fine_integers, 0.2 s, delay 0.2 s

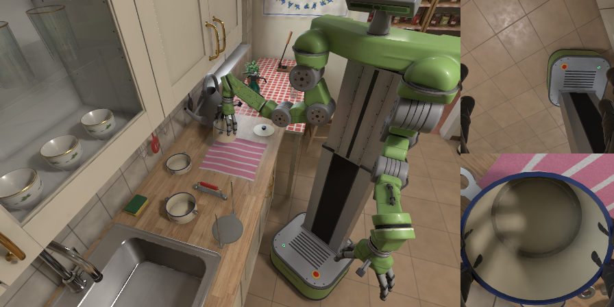R 238 -556 141, 15 -3 -99, 15 99 -1, 119, tips 19 -69 147, 18 66 147, -18 65 147, -18 -67 146. L 415 329 136, 0 0 -100, 0 -100 0, 126, tips 18 74 147, 18 -74 147, -18 -74 147, -18 74 147. Base. Camera 910 357 940, -45 -60 -66, -77 64 -5
23776,-55573,14142,2255,29785,-328,11950,1870,-6913,14722,1842,6637,14682,-1842,6541,14707,-1842,-6725,14634,41451,32886,13648,-31391,9,21,12610,1842,7400,14657,1842,-7408,14653,-1842,-7408,14653,-1842,7407,14654,0,0,0

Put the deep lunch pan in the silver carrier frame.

31643,-48788,16354,2225,29341,-256,10454,1843,-5330,15060,1842,3634,14966,-1842,3535,14986,-1842,-3416,14929,41461,32936,13623,-31414,8,2,12610,1842,7400,14657,1842,-7408,14653,-1843,-7409,14653,-1842,7408,14654,8,2,5
